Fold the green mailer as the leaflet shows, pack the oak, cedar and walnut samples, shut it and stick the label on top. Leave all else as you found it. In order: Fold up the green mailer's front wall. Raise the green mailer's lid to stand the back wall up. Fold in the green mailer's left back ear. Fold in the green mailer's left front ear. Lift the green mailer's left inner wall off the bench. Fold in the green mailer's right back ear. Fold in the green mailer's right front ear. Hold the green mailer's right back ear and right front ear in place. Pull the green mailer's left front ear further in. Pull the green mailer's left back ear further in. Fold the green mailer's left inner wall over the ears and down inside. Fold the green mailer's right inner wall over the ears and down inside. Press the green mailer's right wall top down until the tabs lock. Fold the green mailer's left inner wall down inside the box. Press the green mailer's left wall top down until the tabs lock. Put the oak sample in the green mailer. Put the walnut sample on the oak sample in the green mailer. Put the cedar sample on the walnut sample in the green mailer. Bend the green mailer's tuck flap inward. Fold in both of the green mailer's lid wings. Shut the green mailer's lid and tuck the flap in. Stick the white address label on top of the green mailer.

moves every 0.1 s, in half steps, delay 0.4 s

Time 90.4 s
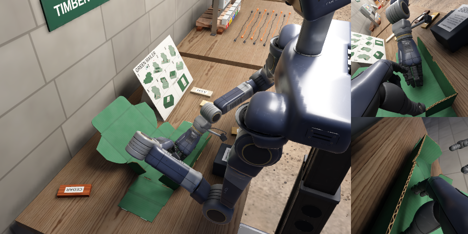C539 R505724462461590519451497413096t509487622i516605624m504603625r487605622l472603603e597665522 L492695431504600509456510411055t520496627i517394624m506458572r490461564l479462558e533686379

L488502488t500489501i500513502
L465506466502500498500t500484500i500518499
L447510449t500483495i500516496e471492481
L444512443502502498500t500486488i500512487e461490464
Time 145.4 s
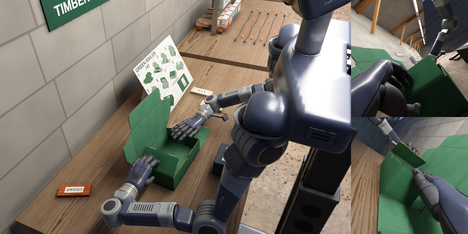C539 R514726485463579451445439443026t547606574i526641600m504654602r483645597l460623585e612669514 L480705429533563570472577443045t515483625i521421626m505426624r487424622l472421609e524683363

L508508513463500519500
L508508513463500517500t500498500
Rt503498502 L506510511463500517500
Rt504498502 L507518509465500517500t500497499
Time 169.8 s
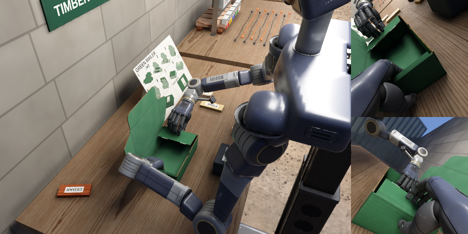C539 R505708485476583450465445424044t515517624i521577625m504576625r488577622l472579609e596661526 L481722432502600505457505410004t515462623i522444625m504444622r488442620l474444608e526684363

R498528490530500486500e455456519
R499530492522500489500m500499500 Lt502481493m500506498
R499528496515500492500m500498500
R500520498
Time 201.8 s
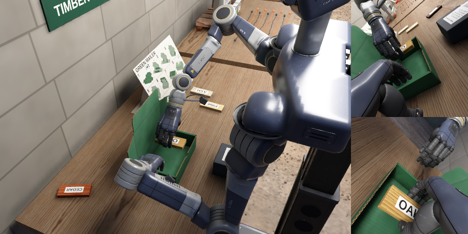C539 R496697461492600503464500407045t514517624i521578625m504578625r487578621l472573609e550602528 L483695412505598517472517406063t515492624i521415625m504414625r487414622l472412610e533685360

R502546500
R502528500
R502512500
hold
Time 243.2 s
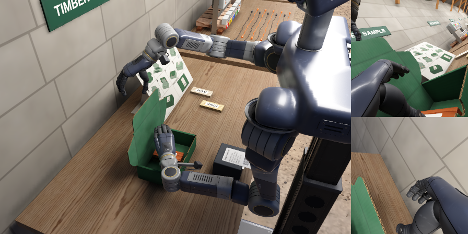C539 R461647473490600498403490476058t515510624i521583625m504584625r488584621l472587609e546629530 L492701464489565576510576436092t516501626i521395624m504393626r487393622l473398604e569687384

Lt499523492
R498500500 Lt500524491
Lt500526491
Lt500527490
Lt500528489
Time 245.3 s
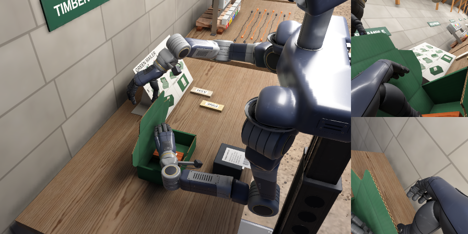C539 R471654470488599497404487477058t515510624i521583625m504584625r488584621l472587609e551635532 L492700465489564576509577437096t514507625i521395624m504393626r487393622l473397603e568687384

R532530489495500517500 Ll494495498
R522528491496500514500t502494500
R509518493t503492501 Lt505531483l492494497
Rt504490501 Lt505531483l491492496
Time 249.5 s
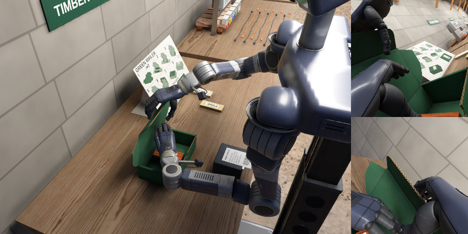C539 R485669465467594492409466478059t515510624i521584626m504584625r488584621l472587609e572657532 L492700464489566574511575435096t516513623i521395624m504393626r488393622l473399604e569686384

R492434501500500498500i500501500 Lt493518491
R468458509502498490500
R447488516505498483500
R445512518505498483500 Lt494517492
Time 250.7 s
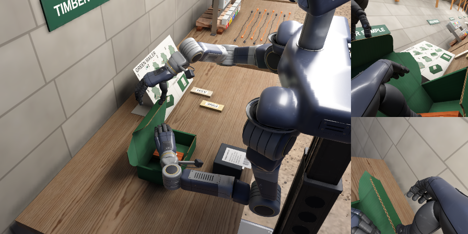C539 R478654467478597494406477476059t516510624i521583625m504584625r488584621l472587609e557642534 L492700464490566574511575435096t516512623i521395624m504393626r488393622l473398604e569686384

R500548498t498500500
R494546501
R492538501
R494524501 Lt494516492
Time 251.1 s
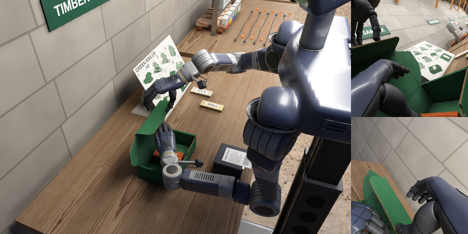C539 R484659465468594492409467476058t516510624i521583625m504584625r488584621l472587609e568652534 L493700464489566574511575435096t515512623i521395624m504393626r488393622l472398604e569687384

Rt499499501
hold
Rt500498501
Rt500498500
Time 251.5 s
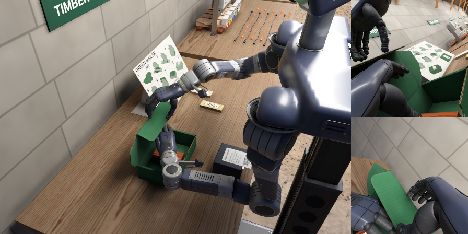C539 R485669465467594492409466476057t514511624i521583625m504584625r488584621l472587609e572657532 L493700464490566574511575435096t515511623i521395624m504393626r488393622l472398603e569686384

hold
R498500502t500501499i500496500m500496500r500496500l500495500 Lt496503498i500504501m500504500r500504500l500504502
R498472502t500509500i500489500m500489500r500489500l500489500e486480510 Lt499489501i500512501m500512500r500512500l500511505
R497440504t500502500i500498500m500499500r500494500l500494500e471460518 Lt499487501i500511501l500511505
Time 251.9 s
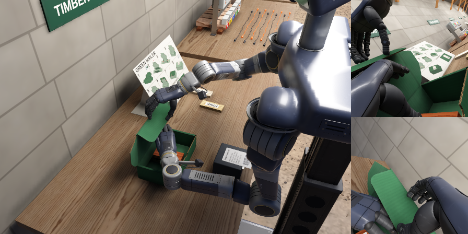C539 R485669465467594492409466477057t514511625i521583625m504584625r488584621l472587609e573658532 L493700464489566574511575435096t515511623i521395624m504393626r488393622l472398603e569686384

R499422504t501509499i500496499m500498499r500495500l500495500e465452519 Lt499489500i500508499m500511500r500510499l500512503
R504424511498502500500t501510498i500496499m500498499r500497500l500497500e475458516 L502506502i500508499m500511500r500511500l500512501
R517444535486506500500t501510498i500493499m500495499e524486518 L513482492i500509500m500512500r500511500l500511500
R531470561472510500500t500508499i500494500m500495500e580522516 L525458480t499499498i500511500m500512500r500512500l499508499
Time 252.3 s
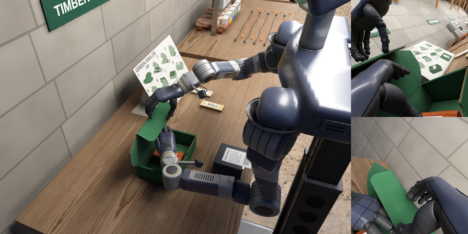C539 R485667465467594492409466477051t515513625i521579625m504580626r488580621l472581609e572656532 L492700464489566574511575435093t516508624i521401626m504398626r488398622l473404606e569687384

R543496588460514498500t499497501i500500501m500498501e625552501 L531450468502502502500t499490500i500511500m500512500r500512500l499503500
R549512601454514497500t499498501i500501501m500500501e643564480 L525456457502504500500t500488500i500511500m500507500r500511500l500502500
R547520604452516497500t499495501m500499500e636564458 L513466431502510500500t500489500i500505500m500506500r500505500l500501500
R543524604452518497500i500501500e615556447 L502474405500514500500t500501500m500502500r500503500
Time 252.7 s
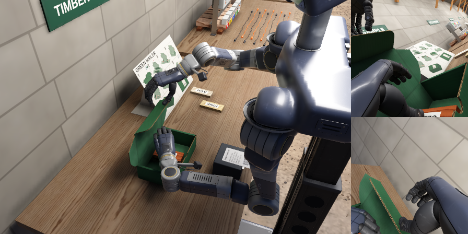C539 R484653467467594490409466478037t516523623i521574625m504577625r488574621l472576609e569649536 L492702464489565575510576435068t516495625i521412625m504411626r488411622l473419610e570686386

R543526602452518497500 L496478392500516498500t500496499i500504499m500504499
R542530597450516496500 L494480392501514494500t500497500i500502500m500502500
R528546583444518495500 L483480398503504480500t500494500
R510566566440520495500 L472482407505494466500t500497500i500501500m500501500
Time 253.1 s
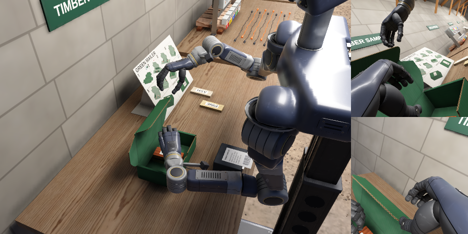C539 R495653489466586462407464502034t515523624i521572625m504574625r488573621l472575609e597661533 L497691454491564576507577436044t515484624i521426626m504425626r488426622l473424609e575684391

R489584545438520495500e496542435 L460486417507486453500t500498500i500499500m501500500
R474594522440520495500e485538439 L453488426507478444500
R464584498452516495500e478532446 L450490432507474442500m500499500
R464562482466512497500e478522460 L450490434507474442500
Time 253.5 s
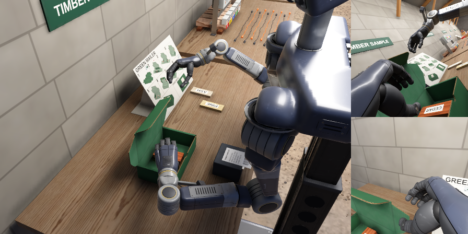C539 R502660509461567436408472527036t515522624i521573625m504573625r488573621l472575609e612672518 L496687432501563577507577437038t515481624i521428626m504428625r488427622l473425609e567687386

R478532483484508498500 L451490438509474443500
L449492450509474443500
R502500498500500500500 L445492479507474442500
L436494508507474440500
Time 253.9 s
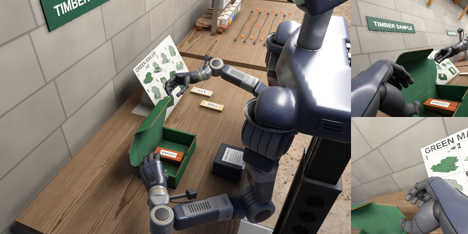C539 R498675515453539420412490547036t515522624i521573625m504573625r488573621l472575609e609680505 L488684417512558581540572443037t515479624i521427625m505428625r488427622l473425609e561688379

L431494528507474440500
L434496536507474444500
L449500545505478456500
L468506550505484470500
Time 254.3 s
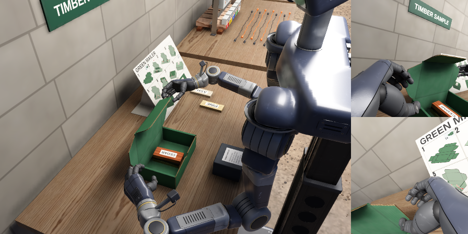C539 R494681512450530419414497551036t515522624i521573625m504573625r488573621l472575609e608682502 L475681406519544588580545460037t515479624i521427625m504427625r488427622l473425609e556688373

L487504534502492486500
hold
hold
L502500500500500500500
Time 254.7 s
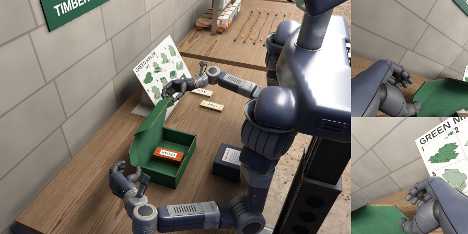C539 R494681513450530419414497551036t515522624i521573625m504573625r488573621l472575609e608682502 L461680413518532593597510478037t515479624i521427625m504427625r488427622l473425609e551687369

L502500500
hold
hold
R504498501
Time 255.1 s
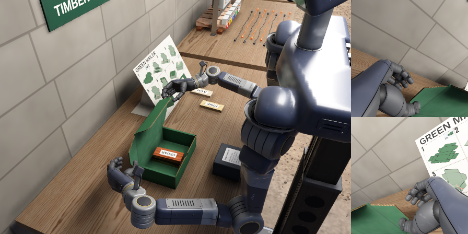C539 R494681513450530419414497551036t515522624i521573625m504573625r488573621l472575609e608682502 L459681418517530594598504481037t515479624i521427625m504427625r488427622l473425609e551687369

R506496499 L504498501
hold
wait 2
R496500489t500504500i500495500m500496500r500495500l501494500 L505500509t500495500i500505500m500505500r500505500l500505500
R490500476500502498500 L509498522498498498500
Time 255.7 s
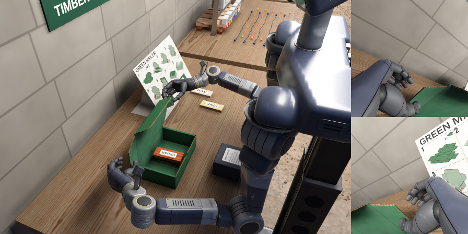C539 R494681513450530419414497551036t515522624i521573625m504573625r488573621l472575609e608682502 L459681418517530594598504481037t515479624i521427625m504427625r488427622l473425609e551687369

R488498470t500504500i500495500m500496500r500495500l500495500 L510498528t500495500i500506500m500505500r500505500l500505500
R488498472498502498500t500504500i500495500m500496500r500495500l500495500 L510498528500498498500t500496500i500506500m500505500r500505500l500505500
R488498472i500495500m500496500r500495500l500495500 L508498526500498498500t500496500i500506500m500505500r500505500l500505500
R490498474500502498500t500503500i500495500m500496500r500495500l500495500 L509498524498498498500t500496500i500506500m500505500r500505500l500505500
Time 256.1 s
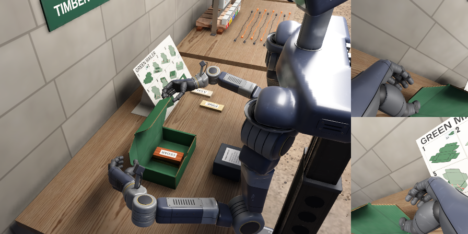C539 R494681512450530419414497551035t515522624i521572625m504572625r488572621l472574609e608682501 L459681419517530594598504481035t515478624i521428626m504428625r488428622l472426609e551687369

R494498485t500504500i500495500m500496500r500495500l500495500 L506500515t500496500i500506500m500505500r500506500l500505500
R499498494t500504500i500495500m500496500r500495500l500495500 Lt500496500i500506500m500505500r500505500l500505500
Rt500504500i500495500m500496500r500495500l500495500 Lt500496500i500506500m500505500r500506500l500505500
Rt500504500i500495500m500496500r500495500l500495500 Lt500496500i500506500m500505500r500506500l500505500
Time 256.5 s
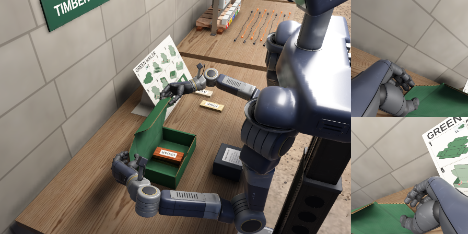C539 R491681505450531419415499552022t515528624i521564625m504566625r488564622l473565609e607683499 L461681426516531594599501483020t515472624i521437626m504436625r488436622l473434609e553688371

Rt500504500i500494500m500496500r500495500l500495500 Lt500495500i500507500m500506500r500506500l500505500
Rt500504500i500494500m500496500r500495500l500495500 Lt500495500m500506500r500506499l500505500
Rt500504500i500495500m500495500r500495500l500496500 Lt500495500m500505500r500500499l500505500
Rt500504500m500495500r500499500 Lt500499499i500503499m500501499r500501499l500506500
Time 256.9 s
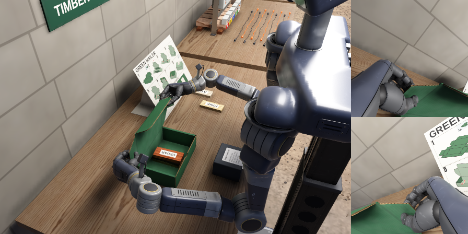C539 R490681504450531419415499553012t515532624i521558626m504561625r488558622l472559609e607683498 L461681427516531594599501483009t515467624i521444626m504442626r488442622l473440609e554688372

Rt500499500m500495500 Lt500493497i500505498m500501498l500506500
R505502497t500502499i500497499m499500500r500498499l500498500 L504500499t501488496i499508497m500503498
R516506490500506500500t501507498i500495498m500500499l500496500 L516500498502492500500t501485495i499508497
R523502485500512502500t501513496i499493497m500499499e488524405 L529500496502486502500r500502499
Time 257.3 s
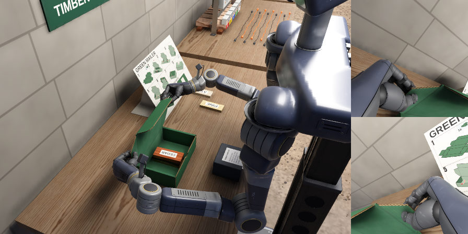C539 R490681504450531419415499553004t515535624i521552626m504556625r487554622l472554609e607683498 L461681427516531594599501483001t515464625i521448626m504447626r487447622l472445609e554688372

R523498483502514502500t501516495i499492497m501498499r501498499e449526361 L533500499502484502500i500509496m501504498
R514494486502512502500r501497499e409512344 L528500504502484500500
R510494485500512502500t501513496i499491497m500498499e387490351 L523500506500486500500
R512498476498514500500i499490496r500496498 L527502508500484500500e552486559
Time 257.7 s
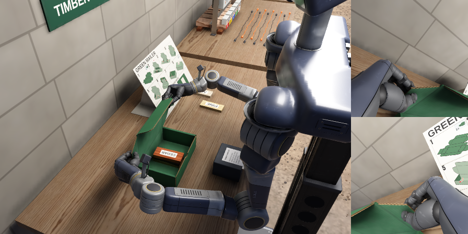C539 R492681503447531421417499555000t516536624i521550625m504553625r487553622l472551609e607684494 L463681427512530595599501487000t515462624i521449626m504447625r487446622l472451609e556688374

R515502466498516500500t502512496e447464387 L534500513502478500500
R518504462500518500500e481460402 L539500522502476500500
R517504458498518500500e500458411 L540500528502478498500
R511502457498518500500t502511496r501500500e512458419 L527502522500486498500
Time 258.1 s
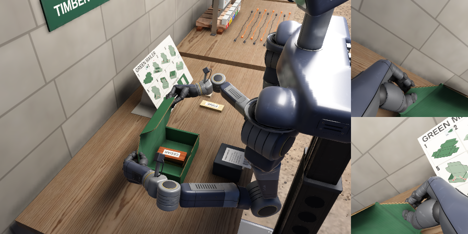C539 R495681502437530428424497565000t514539624i521552626m504553625r488554622l472549609e590687462 L467681426500531595600502500000t515461624i522449626m504448625r487447621l473451609e567687384

R506502460500518500500e512454423 L512502514500494500500i498511496m500501500
R503500468500512500500e509464445
L505502509
R497502483
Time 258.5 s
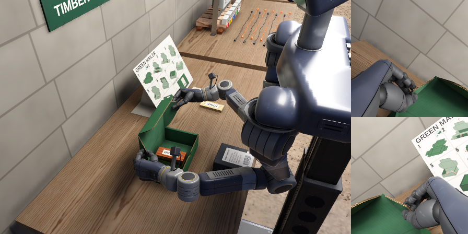C539 R498681498428530437434498575000t515539624i521553626m504553624r487551620l472549609e583678440 L473681428484530594599502516000t516462624i522448626m505449624r487448620l473451609e582680399

R496502487500496500500
hold
hold
R502500484500490500500t500508498i499492498m500499500 L509502507500510500500t500491498i499507498m500501500
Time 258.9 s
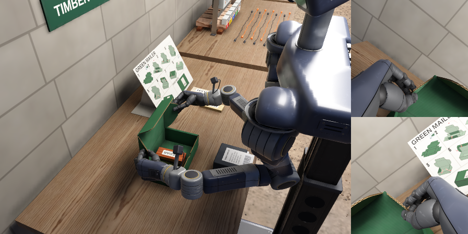C539 R499681494421530446443498582001t516538624i521554627m504553624r488552621l472549609e584671429 L473681428480530593598502520000t516462624i522447626m504449625r487448620l473451609e585678402

R507500483500486500500t500501500i500499500m500499500 L515502506500514500500t500499500i500501500m500501500
R506500477500482500500t500499500i500501500m500501500r500501500l500501500 L519502509500516498500t500501500i500499500m500499500r500499500l500499500
R504500472500480500500t500498500i500502500m500502500r500503500l500503500 L522502514500516498500t500502499i500496500m500498499r500497500l500497500
R505500470500482500500t500499499i500502499m500503499r500504500l500504500 L522502517500518500500t500501499i500497500m500497499r500495500l500496500
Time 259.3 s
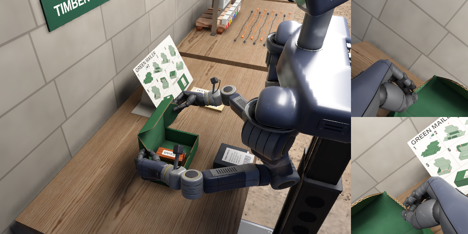C539 R499681494421530446443498582001t516538624i521554627m504553624r488552621l472549609e584671429 L474681429480530593598502520000t516463624i521447626m504448625r487448620l473451609e585678402

R502500472500482500500t500498499i500506499m500506500r500508500l500507500 L521500519500518500500t499502499i500492499m500492500r500492500l500492500
R500500472500482500500t499490498i500513496m500515500r500514500l500518500 L519502519500518500500t499509498i500483497m500488500r500489500l500478500
R500502472500482500500t498485498i499518495r500517501l500522500 L518502517500516500500t498515499i500481496m500484501r500486501l499481501
R500502474500482500500i499519495m500512500 L516502517500516500500t498513499i499481495m500487500l500485500
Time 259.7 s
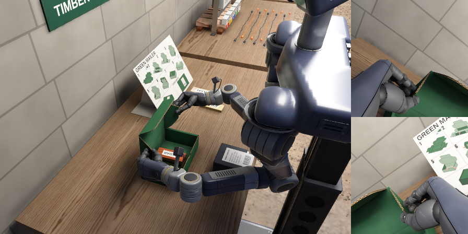C539 R501681491427530439435498576011t516531626i521558628m504555625r488553621l472551609e586674432 L477681429489530595599502511009t517469625i521444627m504446625r487447620l473449609e583679400

R499500478500482500500t499497500i500512497r499508500l501509500 L514500516500516500500t499503500r500490501l500492499
R497500479500484500500i500504498 L512500516500516500500
R497500479500486500500t500504501i501498500 L512500516500514500500i500499500m500499500
R498500484500490500500i501493501 L508500511500510500500t500498500i500501501
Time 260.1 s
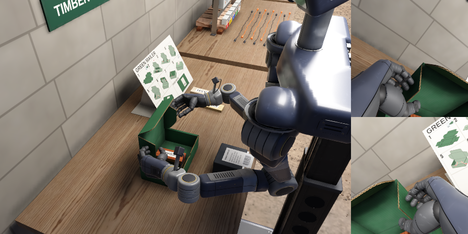C539 R501681486434530431427498569039t515519624i521576624m504569625r488570621l472571609e587675434 L481681432500530595600502499038t515481624i521425624m504431625r487433621l472429610e582680398

Ri501491501 Li501503501
Ri500492502 Li501506501
Ri500493502 Li501508502
R502500498i500495502 Li500509502
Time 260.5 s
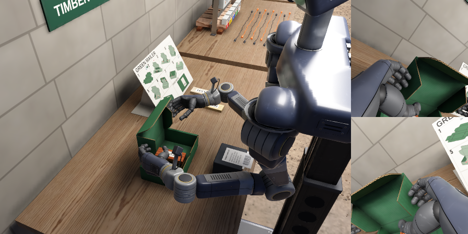C539 R501681483441531425421498561045t515518624i520584622m504574625r487575621l473576609e589678438 L483681435509530595599502490046t515481624i520416622m504426625r487425622l472423609e580682395

Li500508502
Ri501499501 Li500506501
Li500504501
hold
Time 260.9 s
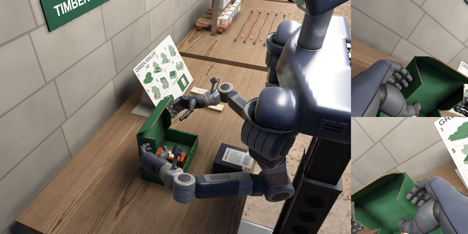C539 R501681482442531425420498561040t515519625i521576624m504574625r487575621l473576609e589678438 L483681435510530595599502489043t515481624i521420623m504426625r487425622l472423609e579682394

R502498502500496500500i500500501 L501498496500502500500
R510496530500484500500e503534571 L494496471498512498500i501500500
R519492560500470498500e517554638 L485496443499524496500i501499500
R511494562498466498500i500501500 L473496449501530496500i501498500
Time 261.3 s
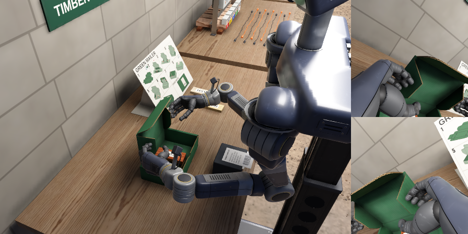C539 R501682482442531424420498560039t515519625i521573625m504574625r487575621l473576609e589678439 L483681436510530595599502489038t515481624i521428625m504426625r487425622l472423609e579682394

R499500548496466497500 L466494470502532498500i500498500
R492500537494468499500 L466494483502532498500
R480498535494464499500e518474675 L462496486505536497500
R466494537494458501500e472456670 L452496495507542497500
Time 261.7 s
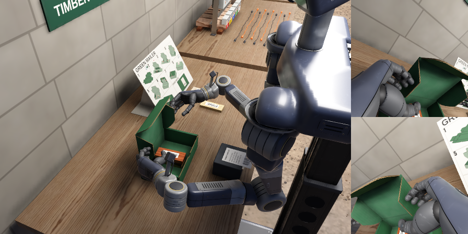C539 R504680490455531417412499548039t515519625i521573626m504574625r487575621l473576609e591685454 L481681428522530593597500477038t515481624i521428626m504426625r487425622l472423609e572685388

R453490531493454503500 L448496506505546497500
R448494508494452501500 L460496526503546496500
R452496483496456501500 L477496543502542498500
R467496467498470502500 L497496546502528500500
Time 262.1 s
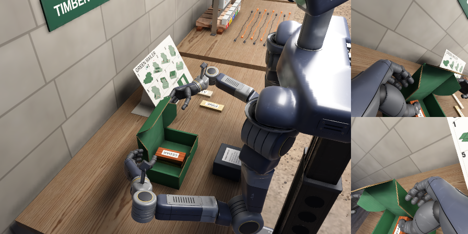C539 R501681498480528406402502521039t515519625i521573626m504574625r487575621l473576609e601685494 L474680424547527584588499452039t515481624i521427626m504426625r487425622l472423609e551687370

R480496458500484500500 L512498542502514500500
R488496458 L518498539500506500500
R498500461503500507500 L523500532501500506500
R523508469509502524500i500501499e530522476 L539508508509498524500
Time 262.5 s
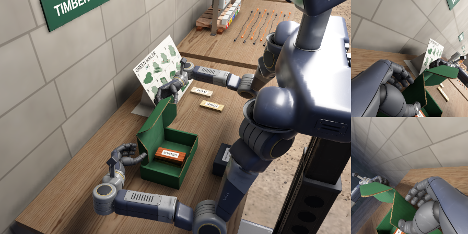C539 R491680498513524404401501487039t515519625i521573626m504574625r487575621l473576609e584673520 L467679430572524565567499426039t515481624i521427626m504426625r487425622l472423609e524679359

R548516475514500539500t501502499 L552514488514500541500i499500499
R558520477517500547500 L558520481517500547500
R558526479517500549500 L558526479517500547500
R554530480517500547500 L556530480519500547500i500499500
